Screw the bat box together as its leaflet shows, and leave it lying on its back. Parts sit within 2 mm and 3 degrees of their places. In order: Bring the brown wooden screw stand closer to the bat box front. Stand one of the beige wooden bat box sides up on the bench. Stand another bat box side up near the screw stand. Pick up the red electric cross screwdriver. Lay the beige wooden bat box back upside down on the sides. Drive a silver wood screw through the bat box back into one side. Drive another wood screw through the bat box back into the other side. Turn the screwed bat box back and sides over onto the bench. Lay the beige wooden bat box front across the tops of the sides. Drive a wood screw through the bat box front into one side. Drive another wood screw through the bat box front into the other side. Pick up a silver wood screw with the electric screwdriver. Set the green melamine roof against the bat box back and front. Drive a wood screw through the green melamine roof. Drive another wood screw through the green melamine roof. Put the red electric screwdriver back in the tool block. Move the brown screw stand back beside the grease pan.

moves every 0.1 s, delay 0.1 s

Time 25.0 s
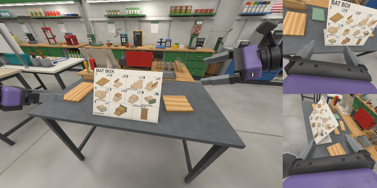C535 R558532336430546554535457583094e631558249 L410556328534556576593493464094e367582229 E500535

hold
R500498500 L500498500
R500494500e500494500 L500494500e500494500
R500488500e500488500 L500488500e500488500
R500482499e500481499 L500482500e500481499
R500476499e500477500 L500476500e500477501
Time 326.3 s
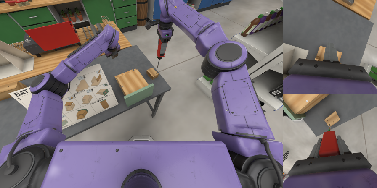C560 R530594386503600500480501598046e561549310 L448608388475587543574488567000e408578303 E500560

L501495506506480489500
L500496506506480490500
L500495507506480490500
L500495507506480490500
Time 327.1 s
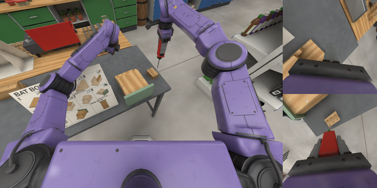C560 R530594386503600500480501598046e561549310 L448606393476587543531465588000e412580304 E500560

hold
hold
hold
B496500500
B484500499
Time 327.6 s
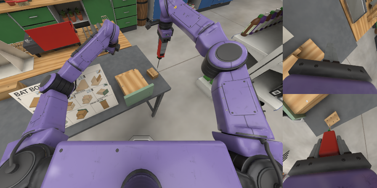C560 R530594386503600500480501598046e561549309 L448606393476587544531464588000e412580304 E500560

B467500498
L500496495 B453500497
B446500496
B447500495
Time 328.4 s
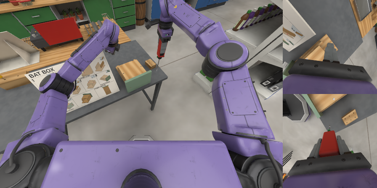C559 R530593387503600501480500598046e561549313 L448604394476586544531464588000e412580308 E500560

hold
hold
hold
hold
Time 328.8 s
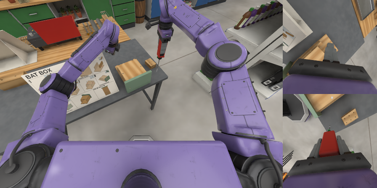C560 R530594386503600499481501598046e561549309 L448606393476587543531465588000e413579304 E500560

hold
hold
hold
hold
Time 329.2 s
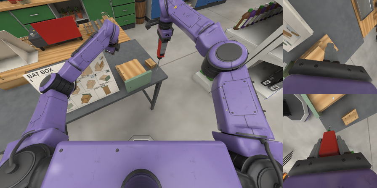C560 R530594386503600500480501598046e561549309 L448606393476587543531465588000e412579304 E500560

hold
hold
hold
hold
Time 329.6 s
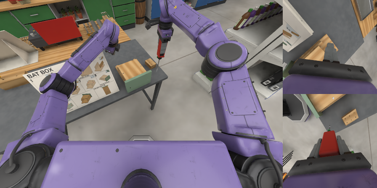C560 R530594386503600500480501598046e561549310 L448606393476587544531464588000e412580305 E500560

hold
hold
R502505483499505503500 L502506501498505502500
R503512468497511505500 L505513503495511504500
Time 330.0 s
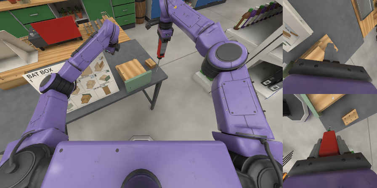C560 R530594386503600500481501598046e563548310 L448606393476587544531465588000e413580304 E500560

R505520454497515508500 L508517506493516506500
R507527448497517510500 L510514507493518507500
R507534446498517512500 L508511507493519508500
R505540448498517513500 L506508507494520508500
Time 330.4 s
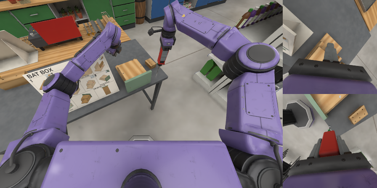C560 R531602371493600498498502600046e590551305 L450611395477589541550475583000e416580306 E500560

R504544452500516513500 L504505508494520508500
R503547455501516513500 L503503509494520509500
R503549458503515514500 L502502509494520509500
R502550459505515515500 L503502508494521509500
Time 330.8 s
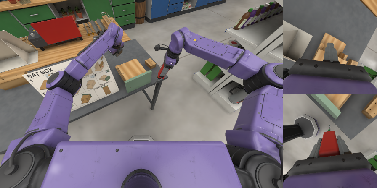C560 R533618355478597502518503598046e609563295 L452613399478590539571488569000e421577307 E500560

R501550461506515515500 L502501507495521509500
R498549462507514516500 L501502507495521509500
R497546464508514516500 L500502506495520509500
R495544465509513516500 L499502507495520510500
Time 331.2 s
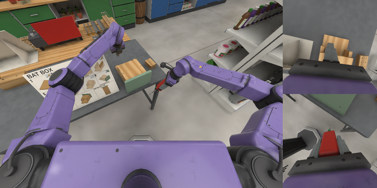C560 R534636341461591514535500594046e622574281 L453614401478590538587501549000e424575309 E500560

R494540467511513516500 L499503506495520510500
R492536468511513516500e515520464 L498504505495520510500
R491531470512512516500e511520467 L497504504495520509500
R488524471512512516500e508522469 L498504503496521509500
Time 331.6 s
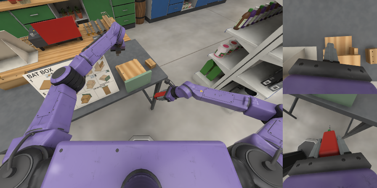C560 R532651330448579533551497586046e628581268 L452616404476590537596515525000e426574309 E500560

R486519471513511516500 L497505503496520509500
R484513472513510515500 L497506502496520509500
R483509472513510515500 L497506502495519509500
R482505474513510515500 L497507501495520510500
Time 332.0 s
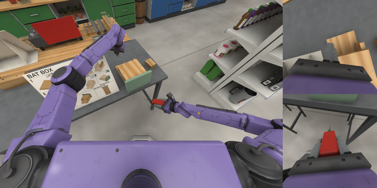C560 R527658321441562552563494578046e629590259 L451618405475589538596527500000e426574309 E500560

R480501474514510515500 L496509501496520510500
R479495475515510515500 L495510500496521510500
R477489475515510515500 L494511500496520509500e493507498
R475484475515511515500 L494511499495520509500
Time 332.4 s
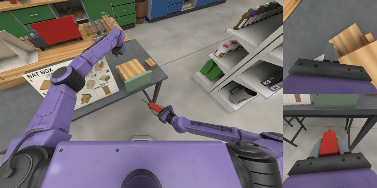C560 R521658312439541568573494568046e626602249 L450621405474588540589538474000e425575309 E500560

R474479475515510515500 L494511498495520509500
R473474476515510515500 L494512498496521510500
R473472480515509514500 L494514497496521510500
R474476490512508511500e474532486 L493515496496520510500
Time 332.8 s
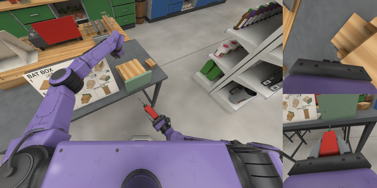C560 R512651303444517581582498557046e619614243 L448625405474587541574545450000e422577308 E500560

R477483498509506508500e477526491 L494516496495520509500
R486491502e485516496 L493516495495520509500
R494495501e494506499 L494519495496518508500
L497523493497513506500
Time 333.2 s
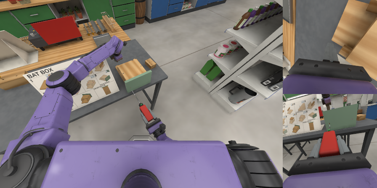C560 R505645302449503586586500551046e613621240 L446631403474587542554549431000e418579307 E500560

L501523492498508504500
L504515491
L504506492
hold
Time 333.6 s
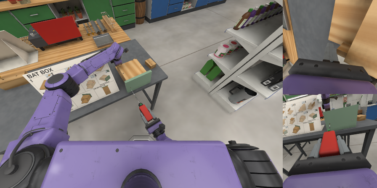C560 R505645302449503586586500551046e613621240 L446638400475587543544550425000e416581306 E500560

hold
hold
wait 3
L501499500
hold
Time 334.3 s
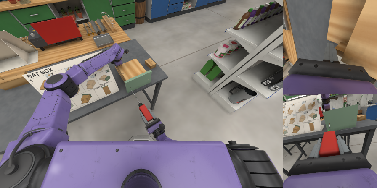C560 R505645302449504586586500551046e613621240 L446638400475587543544550425000e416581306 E500560

hold
hold
R497498506501500500500
R495497512
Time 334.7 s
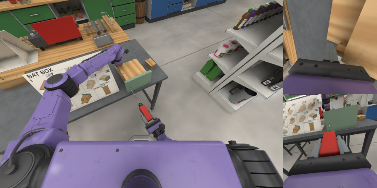C560 R505645302449503586586500551046e613621240 L447638400475587543544550425000e416581306 E500560

R495497512502500501500
hold
hold
R500499499500500500500
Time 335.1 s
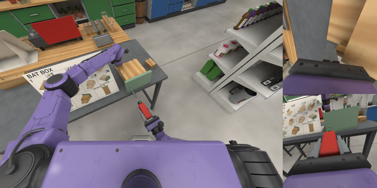C560 R503644305449502586586500551046e611622242 L447638400475587543544550425000e416581305 E500560

hold
hold
hold
R499499501
R498500502
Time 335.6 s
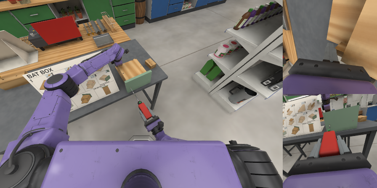C560 R503644305449502586586500551046e611622242 L447638400475587543544550425000e416581306 E500560

R497500503
R497500504
R497499506
R496499507
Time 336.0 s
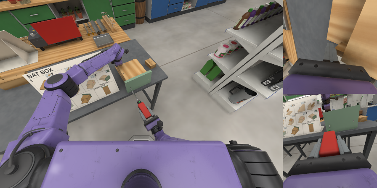C560 R502645307449502586586500551046e610623243 L447638400475587543544550425000e416581306 E500560

R496499507
R496499506
hold
hold
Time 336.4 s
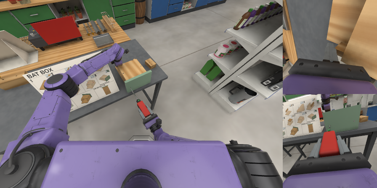C560 R501645309449502586586500551046e609624244 L447638400475587543544550425000e416581306 E500560

hold
hold
hold
R499499501
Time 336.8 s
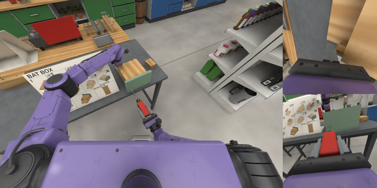C560 R501645309449502586586500551046e609624244 L447638400475587543544550425000e416581306 E500560

R498499503
R497499505
R496499505 L500500499
R495500505 L501501499
